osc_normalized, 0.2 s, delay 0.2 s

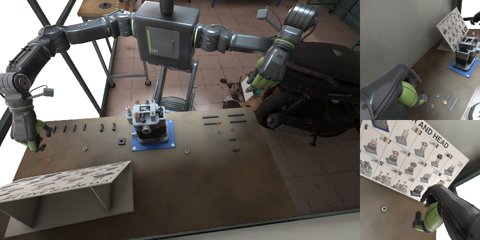R 667 -277 919, -1 7 -100, 96 28 1, 15, tips 17 26 106, 17 68 108, 6 43 74, -10 41 66, -21 39 59. L 353 393 1091, -1 -25 -97, -100 9 -2, 17, tips 15 -24 125, 15 -69 125, 6 -43 75, -10 -40 66, -21 -39 60. Base. Camera 822 246 1498, -54 -10 -83, -24 97 3

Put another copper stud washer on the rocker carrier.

[0.072, -0.110, -0.202, -0.006, 0.016, -0.092, 0.69, 0.000, 0.000, 0.000, 0.000, 0.000, 0.000, 0.000, 0.000, 0.000, 0.000, 0.000, 0.000, 0.000, 0.000, 0.000, 0.000, 0.000, 0.000, 0.000, 0.000, 0.000, 0.64, 0.000, 0.000, 0.000, 0.000, 0.000, 0.000, 0.000, 0.000, 0.000, 0.000, 0.000, 0.000, 0.000, 0.000, 0.000, 0.000, 0.000, 0.000]
